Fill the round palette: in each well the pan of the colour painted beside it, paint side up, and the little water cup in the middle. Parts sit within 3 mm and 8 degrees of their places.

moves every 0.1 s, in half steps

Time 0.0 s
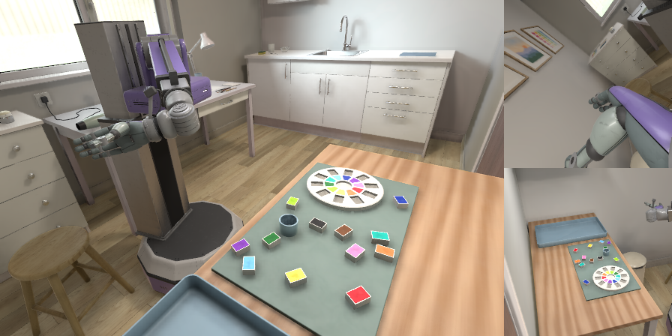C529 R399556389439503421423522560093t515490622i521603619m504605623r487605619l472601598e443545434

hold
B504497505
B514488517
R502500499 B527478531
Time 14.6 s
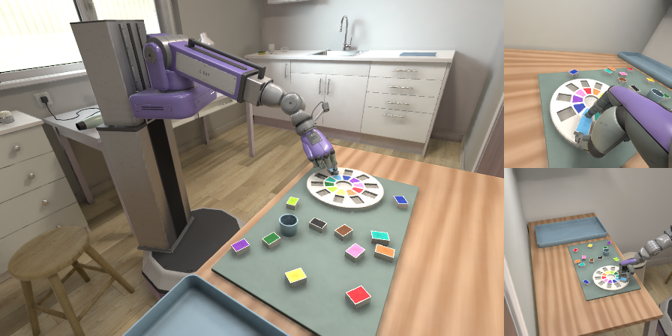C529 R555602429541591507516501401012t515523622i515567623m507533570r492529564l483531556e505550464

Rt500499500i500501500r499500500
Rr499500500
Ri500501500r500500499
Rt500500499i500501500r500500499
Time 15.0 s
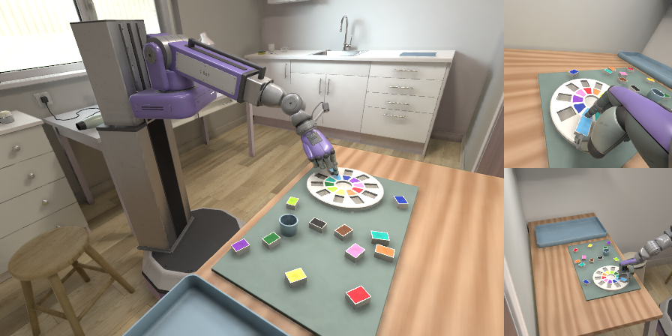C529 R555602429541591507516501401014t515521622i515569623m507533570r492528564l483531556e506550464

Rt500497500i500503500
Rt500493500i500509500m500500504r500500503l500499504
Rt500494500m500501506r500499505l500500505
Rt500498500i500505500m499502511r500502509l500501510
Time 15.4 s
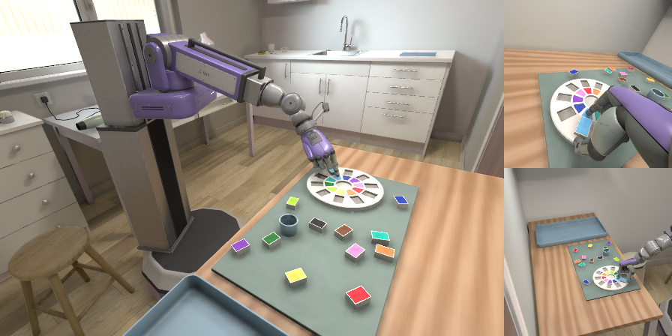C529 R555602429541591507516501401024t515516622i515577623m507533575r492528568l482530560e506550464

Rt500501500m500501506r500501506
Rt500502500m500500507l500500503
Rm500501506r499501503l500501502
Rr499501503l500501502
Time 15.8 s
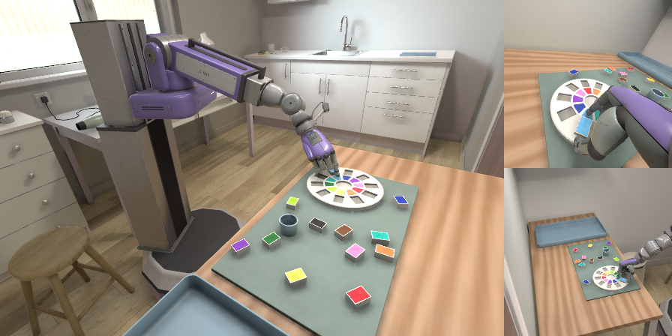C529 R555602429541591507516501401023t515518622i515577623m507534584r492530575l482531566e506550464

hold
Rm500501502r500501502l500501502
Rm500501502r500501502l500501502
hold
Rl500500503
hold
Rl500500501
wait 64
R497488497
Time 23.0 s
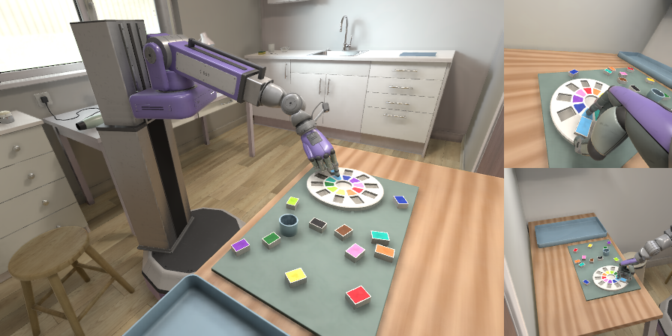C529 R555602429541591507516501401024t515518622i515577623m507536587r491531579l482533570e506550464

R493476494500498500500
R481464476500494500500
R466464458500492500500t500501500i500504500
R450472433500488500500t500504500i500501500
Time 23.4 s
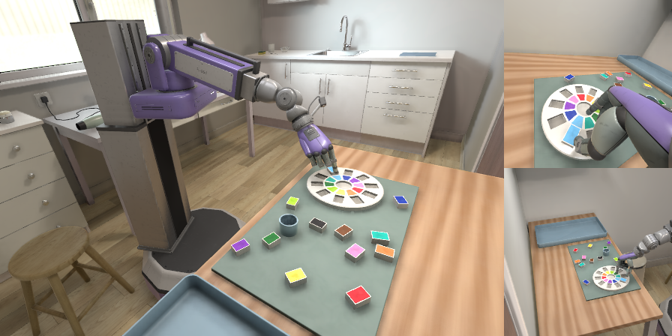C529 R550596423540591509520501402025t515518622i515579623m507536587r491531579l482533570e502545460

R441486420500484500500i500496500
R434496412500482500500t500504500i500493500
R432498412500482500500t500501500i500503500r500500499
R433498410498482499500t500502500i500497500
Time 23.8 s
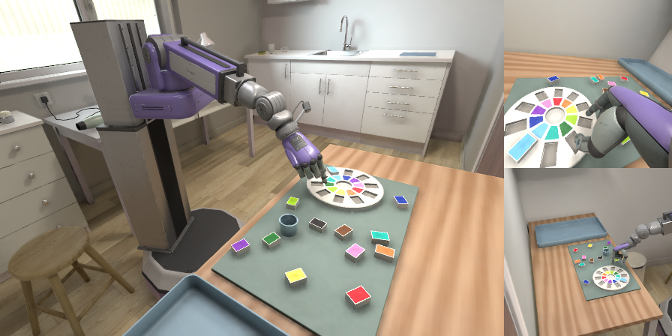C529 R537595406539591514532501405020t515522622i515577623m507536587r491531578l482533570e490544444

R433498410498482501500
R434498412498482501500
R432498412498482499500
R434500412500482500500
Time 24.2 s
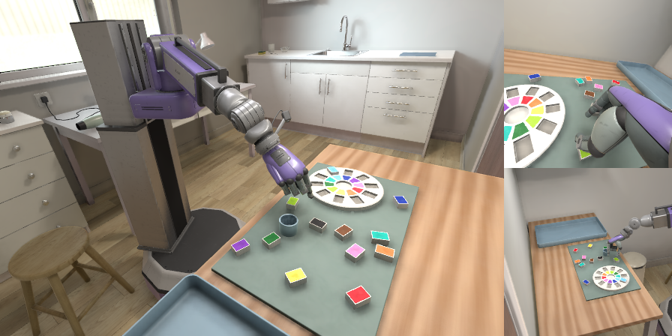C529 R526595390537591518542501409016t515523622i515572623m507536587r491531578l482533570e479544426

R434500412499482502500
R435500410498482501500
R432502412498484499500
R436512415500484500500
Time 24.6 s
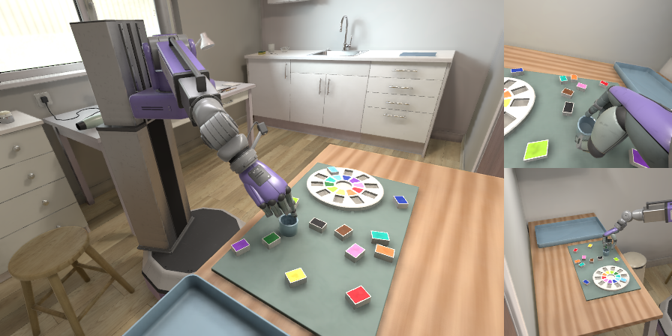C529 R513595372535591522552500415016t515523622i515572623m507536587r491531578l482533570e468545406

R441522420499484502500
R454524438498488501500
R469520461498492499500
R484512483
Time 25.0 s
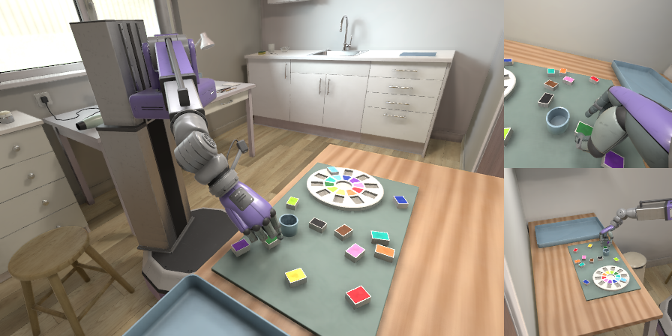C529 R503600359533591524560500420016t515523622i515572623m507536587r491531578l482533570e460549391

hold
R500498500
hold
hold
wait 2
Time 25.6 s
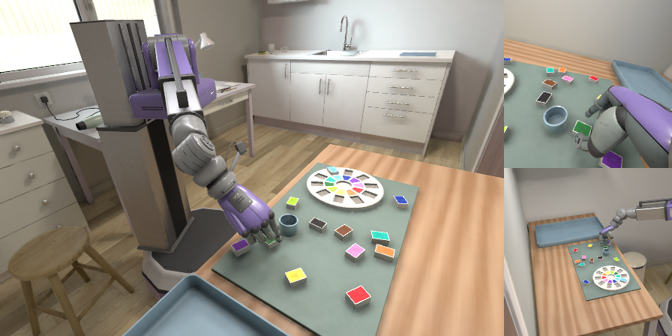C529 R503600359533591524560500420016t515523622i515572623m507536587r491531578l482533570e459550390

R501498502
hold
hold
hold
R499510502
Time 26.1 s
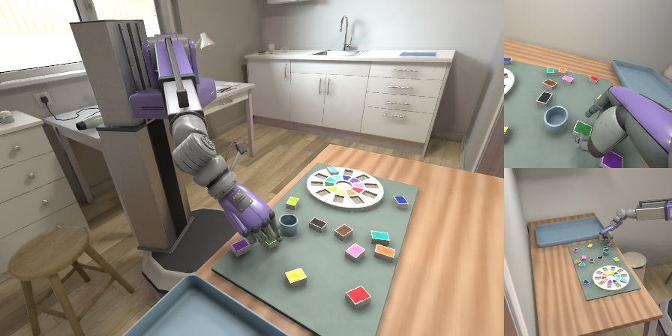C529 R503600359533591524560500420016t515523622i515572623m507536587r491531578l482533570e460550391

R499520502
R499524502
R499518502t500501500i500494499
R499512502t500504500i500491499
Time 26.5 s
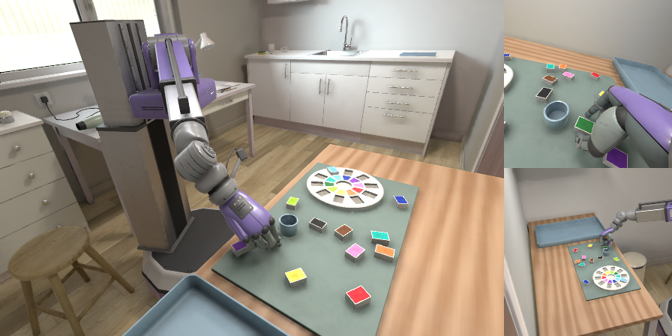C529 R503604359533591524560500420014t515523622i515569623m507536587r491531578l482533570e459553391

Rt500508500i500493499
R500502500t500510500i500498500
Rt500504500i500499500
Rt500501499i500499500m500500499
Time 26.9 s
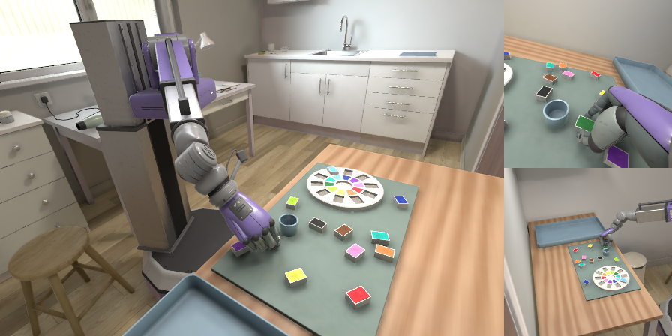C529 R503605359533591524560500420007t515530622i515566623m507536587r491531578l482533570e460554390

R499498502t500504498i501493499m500499497r500499497l501499498
R499496502t501509496i502488497m500498496r500499496l501499496
R499492502i502490498m500498496r500499496l502499496
R500482500t501513496i502488497m500498496r500499496l502500496
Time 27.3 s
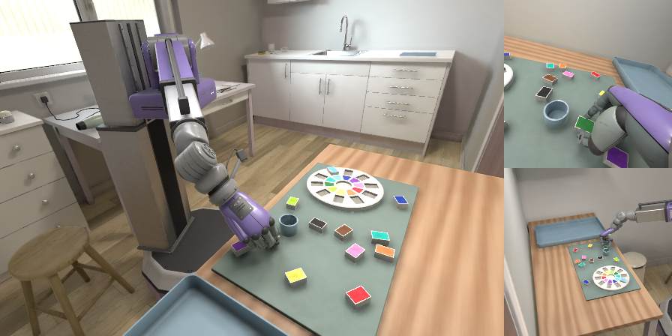C529 R503605359533591524560500420005t515529621i516564622m507534583r491531575l482532566e459553391

R500472500t501513497m500498496r500499496l502500496
R503456505m500499496r500499496l501499496
R504446507500502500500m500499496r500499496l500499496
R502458507m500499496r500499496l500499496
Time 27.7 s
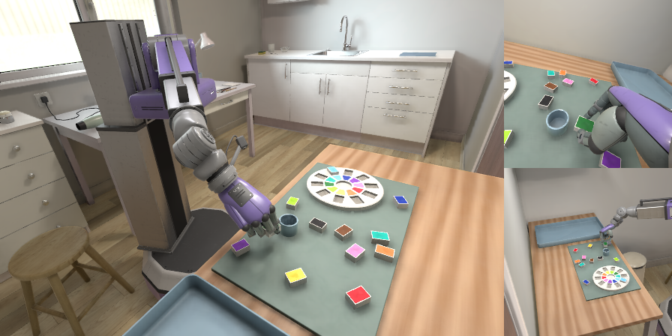C529 R503596360533591524559500419003t515530622i516564622m507533578r492529571l483531561e460547391

R501480502m500499496r500499496
Rm500499496r500499496l500500498
Rm500500496r500500496l500501498
R499500502
hold
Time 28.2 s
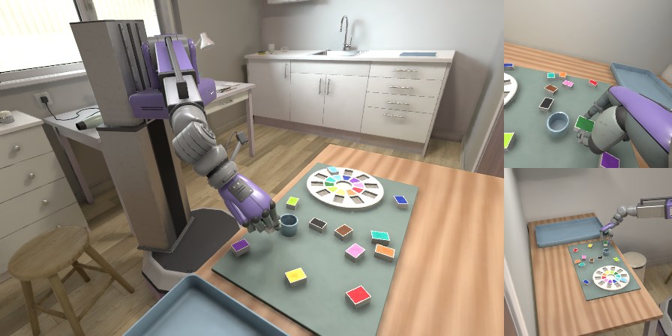C529 R503595360533591524559500419003t515530622i516564622m507532573r492528566l483531557e460545392

Rt502512496m500500497r500500497
hold
R498500501
hold
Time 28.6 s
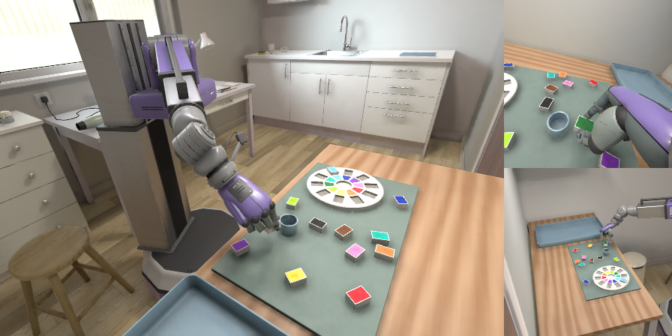C529 R503595360533591524559500419003t515530622i516564622m507532570r492528565l483531556e460545392

hold
hold
R507492512500504500500
R518486525500510500500
R533484548500520500500
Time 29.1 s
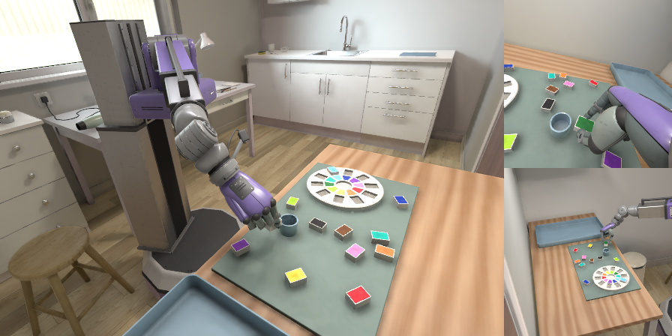C529 R504594362533591523557500418003t515530622i516564622m507532570r492528565l483531556e461544395

R542488567499528502500
R551494582499534502500
R554496585500536500500
R556498585500536500500
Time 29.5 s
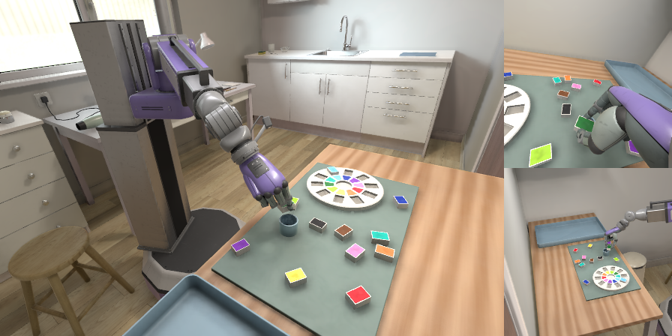C529 R514592376537592515538500407003t515530622i516564622m507532570r492528565l483531556e471542415

R556498585500536500500
R556500585500536500500
R554500585500536500500
R556502585502536501500
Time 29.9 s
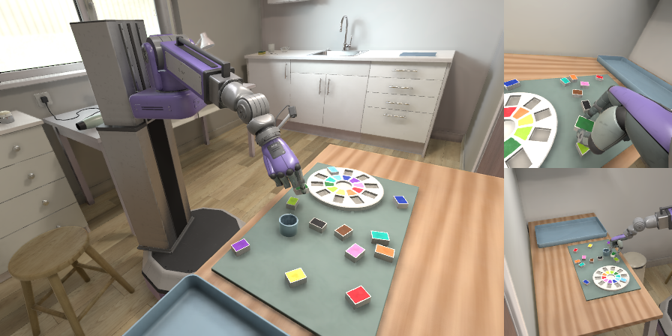C529 R525592393539592506514500401003t515530622i516564622m507532570r492528565l483531556e483542436

R557508583502536501500
R553520580500536500500
R549532573500534500500
R538530558500526500500
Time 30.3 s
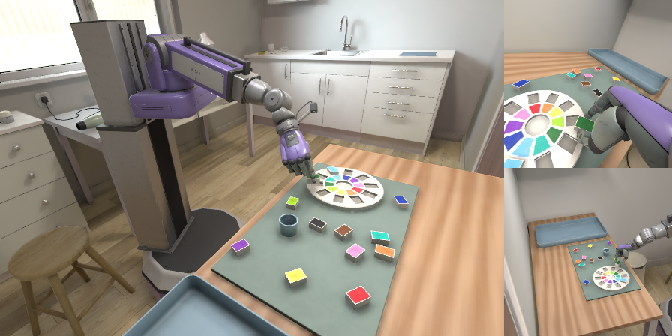C529 R536596409539592496490500400003t515530622i516564622m507532570r492528565l483531556e496545454

R525526538500516500500
R510516517502508501500
R503512505
R500508500
